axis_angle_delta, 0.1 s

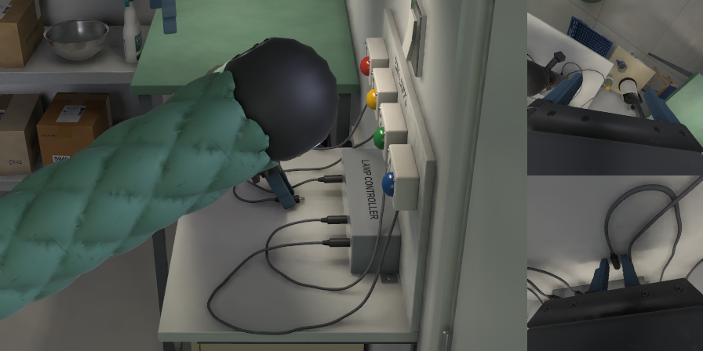R 720 177 15, 41 -12 -90, 27 96 0, 23. L 579 403 264, 0 0 -100, 0 100 0, 110. Camera 344 -971 789, 24 82 -52, 96 -29 -2

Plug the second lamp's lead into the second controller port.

right position: 0.0 0.0 -0.1; rotation: 0.15 0.68 0.71 0.1; gripper: 0.0
left position: 0.0 0.0 0.0; rotation: -0.06 0.98 -0.18 0.1
